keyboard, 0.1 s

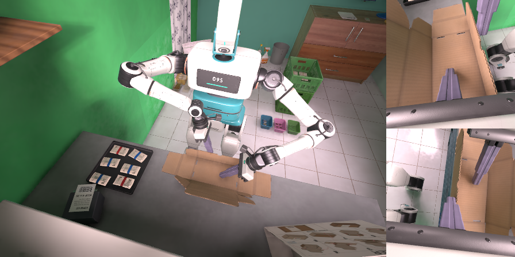R 99 811 558, 30 93 -21, -28 -12 -95, 0. L 157 859 453, -62 78 9, 23 8 97, 0. Base. Camera 878, 1 75 66, 100 -2 0

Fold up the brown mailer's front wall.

R> a3 f5 s10 l1
